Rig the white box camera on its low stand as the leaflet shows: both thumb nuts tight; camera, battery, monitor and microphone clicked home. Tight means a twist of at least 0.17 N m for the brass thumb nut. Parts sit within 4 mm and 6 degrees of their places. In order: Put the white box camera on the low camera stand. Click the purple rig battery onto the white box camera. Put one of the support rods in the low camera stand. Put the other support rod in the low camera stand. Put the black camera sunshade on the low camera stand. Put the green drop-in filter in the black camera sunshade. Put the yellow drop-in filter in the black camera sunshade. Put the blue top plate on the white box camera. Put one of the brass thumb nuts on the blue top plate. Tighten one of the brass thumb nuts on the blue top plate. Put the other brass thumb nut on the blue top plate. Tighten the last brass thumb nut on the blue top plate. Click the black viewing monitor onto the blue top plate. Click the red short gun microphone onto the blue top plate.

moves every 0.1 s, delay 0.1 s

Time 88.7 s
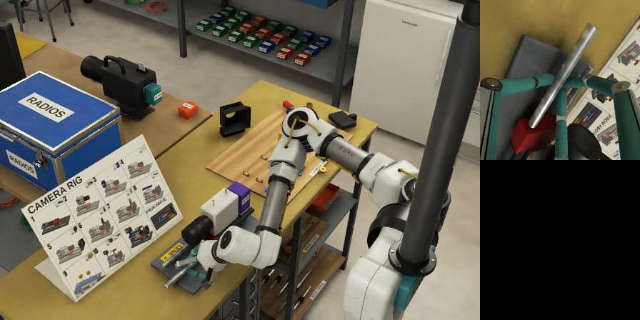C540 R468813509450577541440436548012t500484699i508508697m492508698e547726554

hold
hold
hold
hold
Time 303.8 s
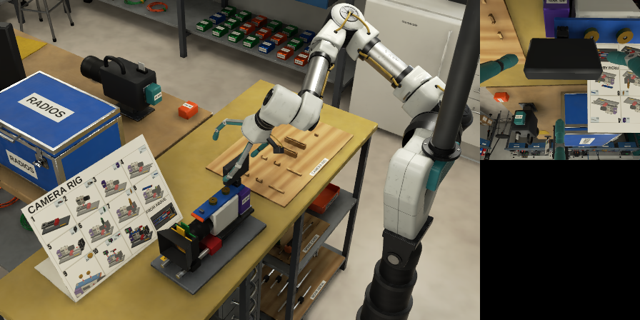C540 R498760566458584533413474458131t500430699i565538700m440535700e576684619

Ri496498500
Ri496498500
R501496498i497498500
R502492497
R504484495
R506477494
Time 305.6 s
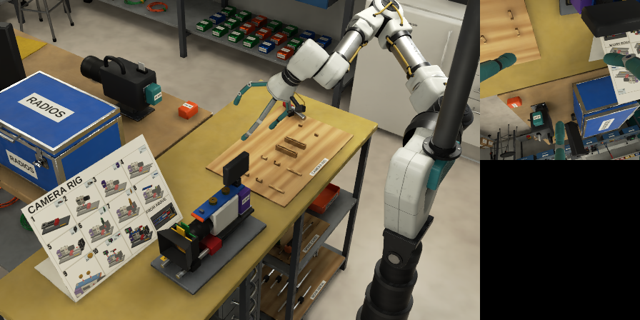C540 R514749597449584518415455473137t500425700i564537700m435537700e617694650

R523529560498514502500i502501500e552529519
R523530560499515502500t500498500i502501500m498501500
R523530560500515501500
R523530560500516501500t500498500i502501500m497502500
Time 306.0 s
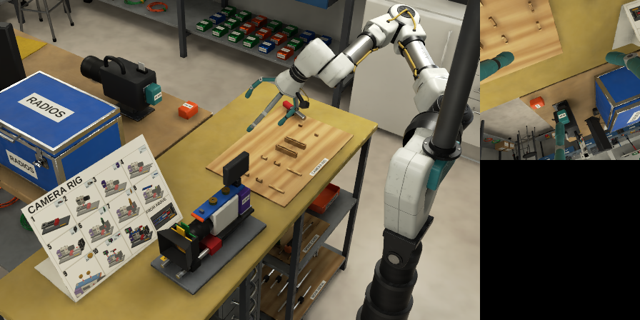C540 R521758616450584522413452487142t500422700i567539700m433538700e631702655

R523530560500516501500
R523530559500516501500t500497500i503502500m498501500e541523505
R523530559501515501500t500498500
R523530559501515501500t500498500i502501500m498501500
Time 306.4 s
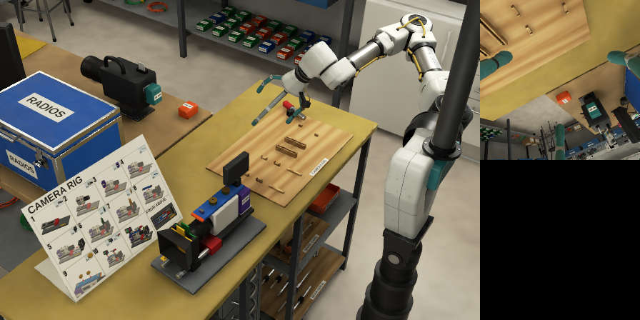C540 R528768636454584530413451503148t500419700i570540700m431540700e643710657

R523530560501515502500
R523530561500515502500t500498500i502501500m498502500
R523529561498513503500t500498500
R524529562495511503500t500497500i502501500m498501500e539516496
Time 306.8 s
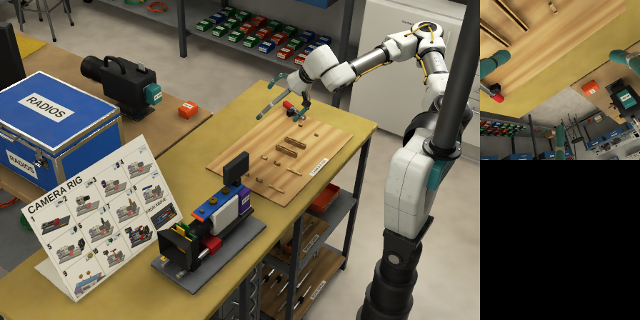C540 R535778656458583537415450516153t500417700i572541700m428542700e654717657

R524529563490508505500e543512493
R525529565485505506500t500498500i502501500m498501500
R526529567479501507500
R527527568473498508500t500499500i502501500m498501500
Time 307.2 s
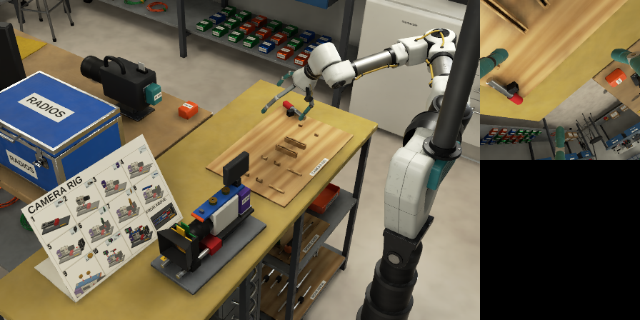C540 R542788676457585530419449529159t500414700i574543700m426543700e666720655

R525523567470495509500
R524520564468494510500
R519516556470493510500
R514512546473493509500
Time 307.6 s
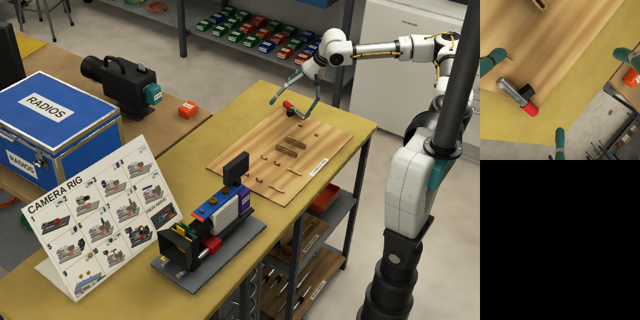C540 R550797696450587500421455542161t500413700i576543700m424544700e667721655

R511510537476493507500
R509508532479493506500
R508507527482494505500e431521508
R507507522484495504500e424525503
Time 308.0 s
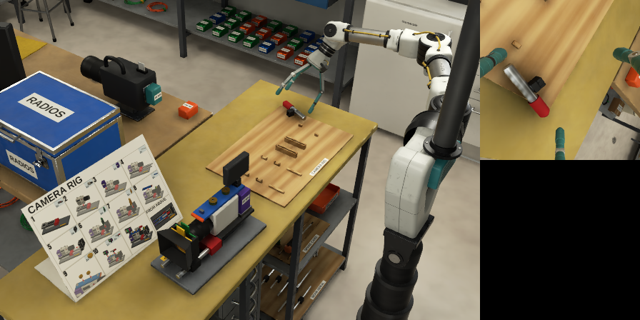C540 R554800707445579474421461547161t500413700i576543700m424544700e651725657

R506505513489496503500
hold
hold
hold
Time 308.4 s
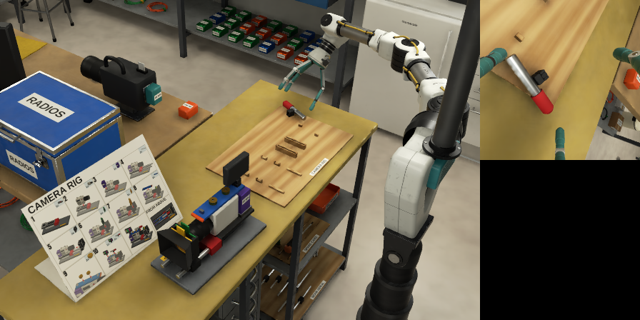C540 R555802712444573462420464548161t500413700i576543700m424544700e638730657

hold
hold
hold
hold
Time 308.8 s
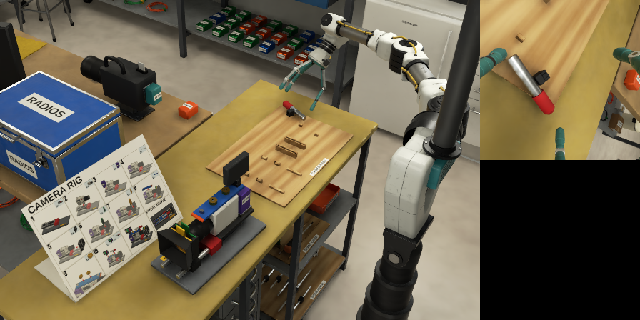C540 R555802712444573462420464548161t500413700i576543700m424544700e638730657

R501498496
R501497495
hold
hold
hold
